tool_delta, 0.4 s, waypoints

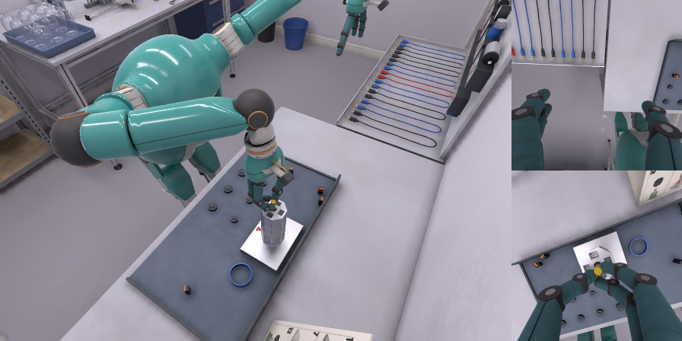R 24 537 379, 15 98 -10, -77 5 -64, 0, tips 0 -8 144, 12 13 147, -12 3 144. L 286 427 906, 0 100 0, -55 0 -83, 126, tips 0 75 145, 12 -74 147, -12 -74 147. Base. Camera 728, -2 76 65, 100 2 0

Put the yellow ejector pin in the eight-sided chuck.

R500499507499496500501t500505498i500490496m500499499 L500500500 B500500500
